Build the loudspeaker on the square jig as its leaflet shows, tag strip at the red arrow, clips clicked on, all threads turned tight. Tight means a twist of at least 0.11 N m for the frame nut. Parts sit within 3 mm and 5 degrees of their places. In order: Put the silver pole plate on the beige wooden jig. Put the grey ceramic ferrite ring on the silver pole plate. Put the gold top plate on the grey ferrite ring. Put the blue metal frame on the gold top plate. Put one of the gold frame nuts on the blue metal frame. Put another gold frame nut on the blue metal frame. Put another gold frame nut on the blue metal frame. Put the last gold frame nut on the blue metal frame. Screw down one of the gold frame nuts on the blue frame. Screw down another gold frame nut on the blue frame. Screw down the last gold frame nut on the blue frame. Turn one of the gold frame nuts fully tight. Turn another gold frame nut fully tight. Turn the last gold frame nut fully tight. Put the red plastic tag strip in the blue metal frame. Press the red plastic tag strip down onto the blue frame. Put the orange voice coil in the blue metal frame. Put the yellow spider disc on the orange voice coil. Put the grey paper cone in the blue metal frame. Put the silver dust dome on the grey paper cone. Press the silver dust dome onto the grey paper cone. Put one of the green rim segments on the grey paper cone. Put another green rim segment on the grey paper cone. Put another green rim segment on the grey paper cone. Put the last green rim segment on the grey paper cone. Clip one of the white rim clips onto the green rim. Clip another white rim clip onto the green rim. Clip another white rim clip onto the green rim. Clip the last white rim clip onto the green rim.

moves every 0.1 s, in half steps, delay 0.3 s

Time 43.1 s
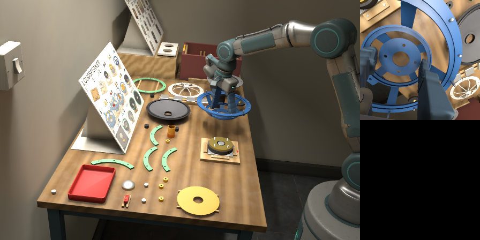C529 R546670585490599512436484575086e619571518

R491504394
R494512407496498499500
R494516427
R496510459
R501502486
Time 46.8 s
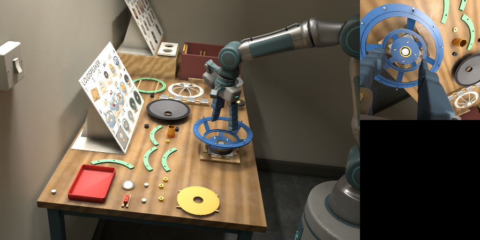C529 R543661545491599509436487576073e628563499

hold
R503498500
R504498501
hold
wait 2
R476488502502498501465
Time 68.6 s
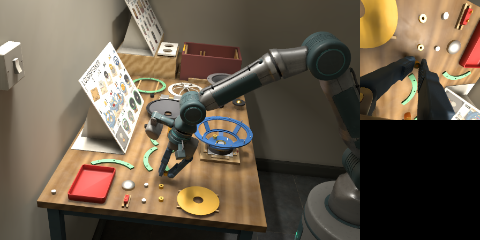C529 R498682491472596505406471518013e600574486

R519402515499480502500
R524398521500472500500
R540408534500452500500
R554426547499432502500
R569454559497420500500
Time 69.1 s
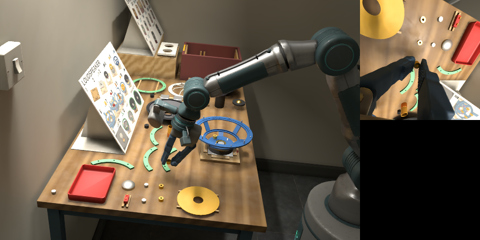C529 R501669493471596503405471510013e607570487

R573478562497414500500
R575494563497412500500
R578498566497410500500
R580506567498408499500
R580514567498408499500
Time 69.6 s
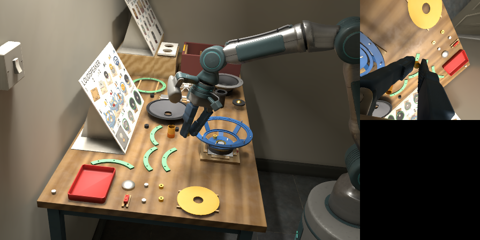C529 R515653505474595485418470452013e621564493

R576538562498414499500
R568560556498422499500
R551574542500442497500
R535570527501464498500
R519544512501482498500
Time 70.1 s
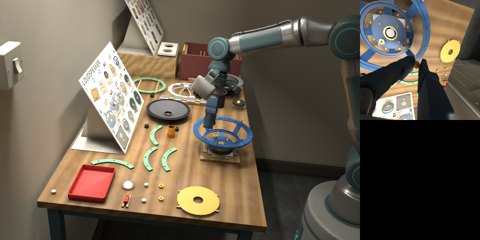C529 R536657523493595469481468407013e621565503

R508516503
hold
R501498498
hold
hold
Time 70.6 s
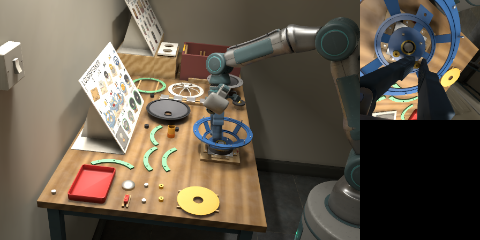C529 R543671530504595468510468406013e616569508

R501498498
R501498496
hold
R501498498
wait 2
R501512498502500501500
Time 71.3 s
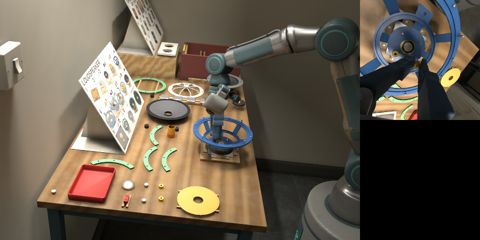C529 R543671529504595468510468406013e616569508

R500524500
R502526501
R502518501500500503500
R501512498
R502508497
R501504498
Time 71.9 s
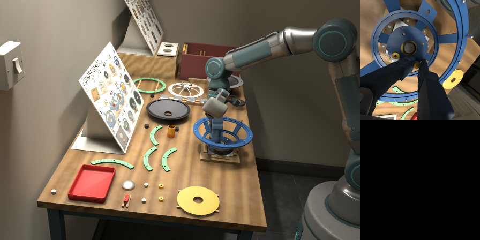C529 R543675530504595469510468406013e614570508

hold
hold
hold
R498498499500534500500
R496498499500570500500
R494498501500582500500
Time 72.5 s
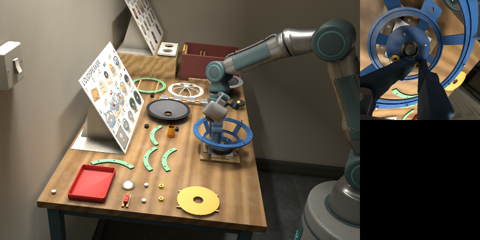C529 R543677530502595469510469406013e614570509

R494498501500582500500
R493498502500584500500
R495498504500584500500
R495498504500582500500
R496498505501576498500
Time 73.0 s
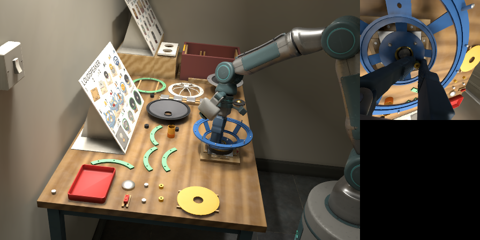C529 R542678530486595471458468415013e620566506

R498498503500548500500
R500498500500516500500
hold
hold
R501498498500500500510
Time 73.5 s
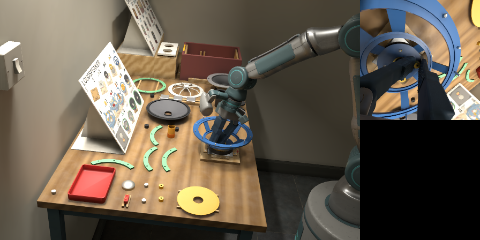C529 R541678531470595487414468461013e628563501

R501498498500500500505
hold
R501500498
hold
hold
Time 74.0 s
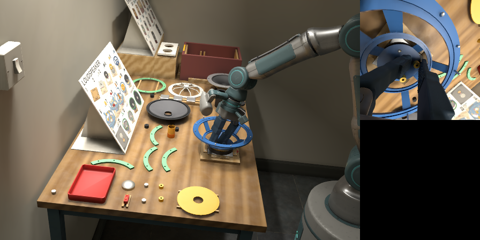C529 R540677531470595488413468462022e628563501

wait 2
R503496500
R506484502
R510470503
R509458502
R506458502
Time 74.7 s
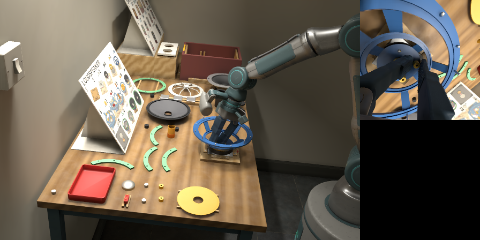C529 R540677531470595487413468462018e628563501

R503474500
R501490498
hold
hold
R495470491500498500520
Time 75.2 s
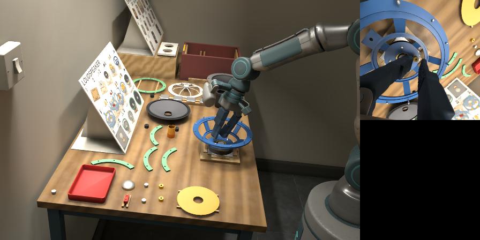C529 R542669532470595487413468462018e633561499

R485442481500494500500
R471428465500490500500
R458430450501488498500
R445446437501486498500
R437466428498482499500
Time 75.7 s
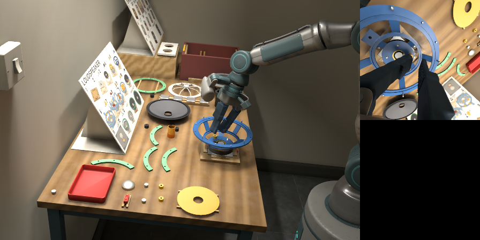C529 R539661529471595487415468459026e634561497

R432486424498480499500
R432496422500480500500
R433498420500482500500
R432498422500482500500
R432506424500480500500
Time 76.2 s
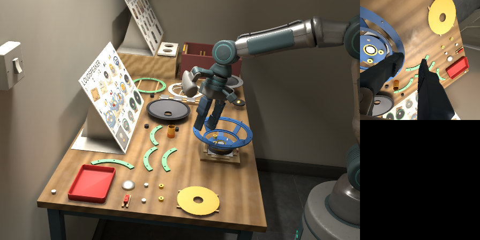C529 R523652511475595483421470446038e627562495

R435516427499480502500
R443540433499484502500
R455562444499488502500
R467584461499490502500
R480592477499494502500
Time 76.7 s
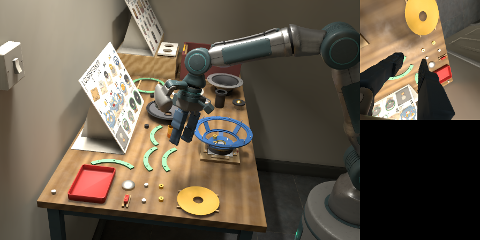C529 R504654490479596480432472433038e611568491

R488588486499496502500
R491572488499496502500
R496542495
R503512500500500500500
hold
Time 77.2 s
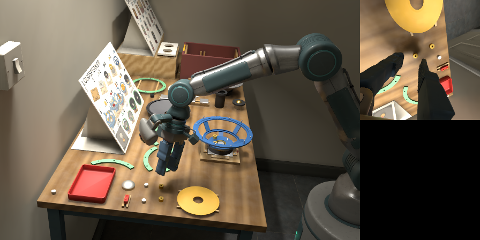C529 R497677481481596479437472428038e597577489

R502496501
R502502501500500500478
R501518498
R502532497
R501530496
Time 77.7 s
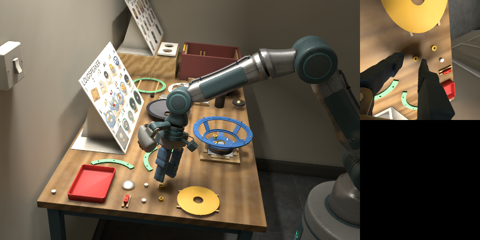C529 R496681481481596478437472428038e595578489

R500518497
R501510498
R501508498
R500508497
R501506498
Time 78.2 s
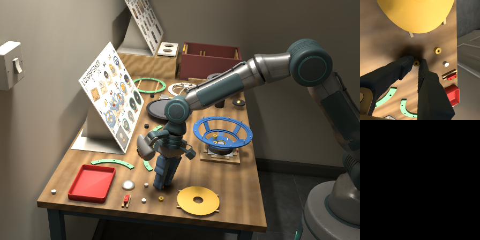C529 R496688480482596479437472428016e592581489

R500504500
R500504500500500500493
R502504501
R503504502
hold
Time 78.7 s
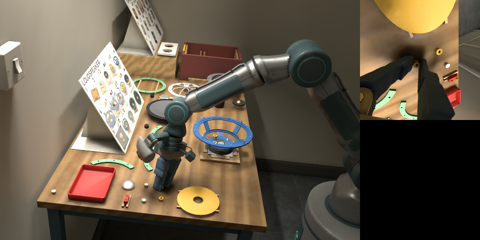C529 R496689480481596479437472428016e591581488

R505502504
R505498504
R504492501
R504482501
R503470500
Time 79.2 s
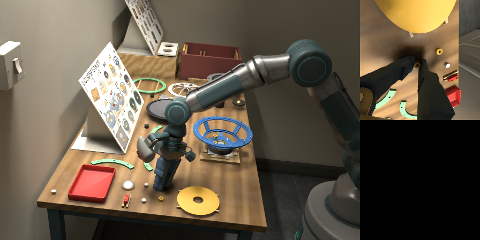C529 R496689480481596479437471428013e591581488

R502466501
R502470501
R502482501
hold
hold
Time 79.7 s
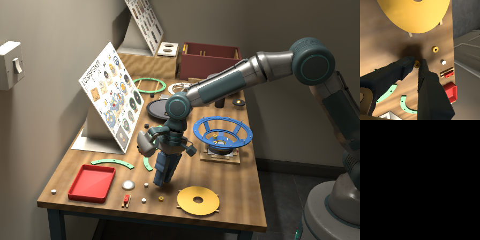C529 R496683480481596479437472428013e593580488

hold
hold
R504496501
hold
R503496502
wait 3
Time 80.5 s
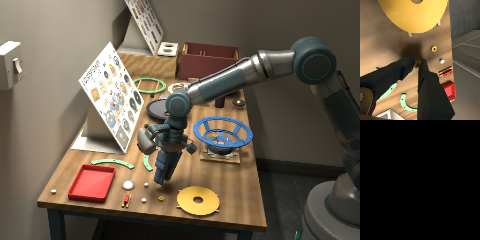C529 R496682480481596479437472428013e594579488

R511466506499494502500
R520436513499484502500
R530414523499474502500
R536412528500466500500
R552422541498450499500
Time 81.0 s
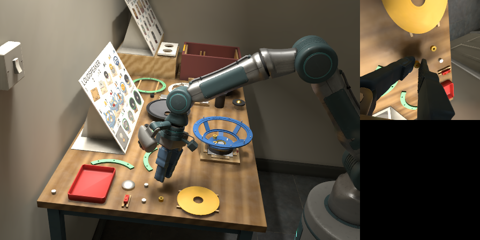C529 R497678481482596478440471426013e595578489

R566440552498436499500
R579466561498426499500
R586484565498420499500
R587494568497416498500
R588498569500416497500
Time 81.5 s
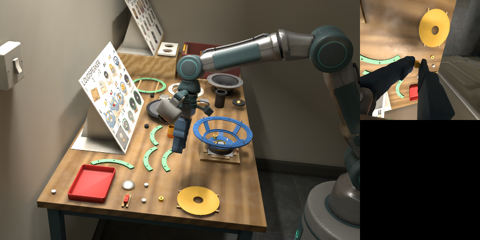C529 R510659491492596472478471407013e605572493

R587500570500416497500
R588500569500416497500
R586504572500416497500
R586510572500416497500
R581524568500420497500
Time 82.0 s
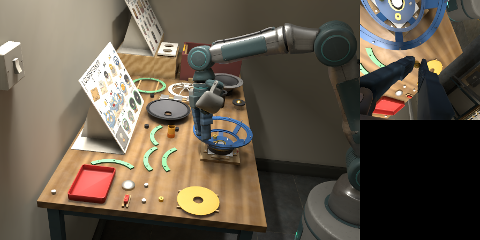C529 R533658510514595473550470418013e611569499

R575540563502428497500
R559552548502444497500
R541552535501460498500
R522532517503478500500
R508510506503492500500
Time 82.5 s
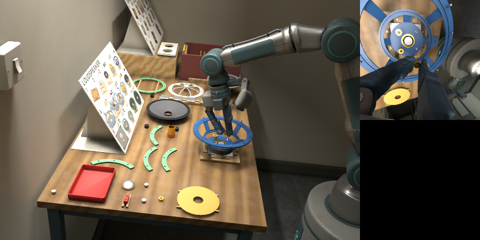C529 R554665528529595489590469471013e616567501

hold
R501498498
hold
hold
R501498498
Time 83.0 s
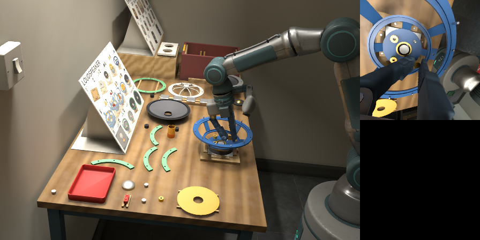C529 R558671531531595494593468483013e616567502

hold
R501498498
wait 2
R501512498
R500524497
R500524497
R498518499
R501512498499500502500
R501508498
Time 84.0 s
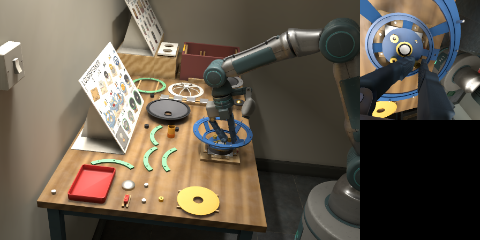C529 R557674531531595494593468483013e615568502

R503504500
hold
hold
hold
R501498496500534500500
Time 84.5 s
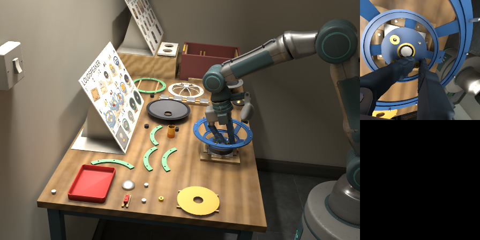C529 R557678530531595494593469483013e613569503

R499498494500570500500
R498498493500582500500
R498498493500582500500
R498498493500582500500
R496498492500584500500
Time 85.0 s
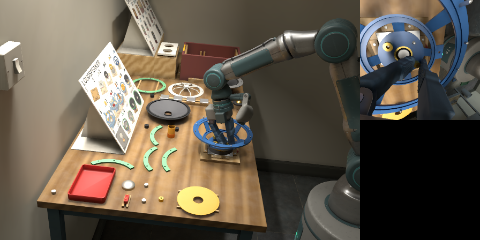C529 R557678530527595484583469454013e614569504

R495498494501584498500
R496498495498576499500
R498498496498546499500
R501498496500516500500
hold
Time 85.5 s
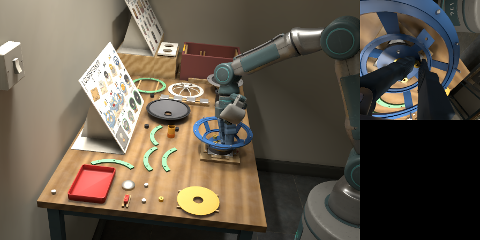C529 R555678529508595469526468409013e619567507

hold
R501498498500500500500
hold
hold
hold
R501498498500498500510
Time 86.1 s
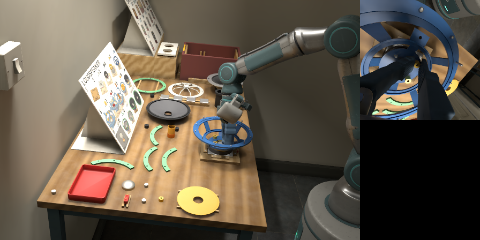C529 R555678529503595468512468406013e621566507

R501498498500500500505
hold
hold
hold
hold
hold
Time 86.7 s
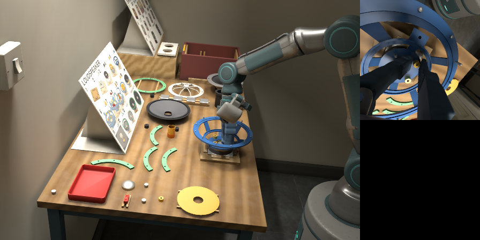C529 R555678528503595468512468406018e621566507

R502486501500498500500
R501472506
R502462507
R502458504
R502468501
hold
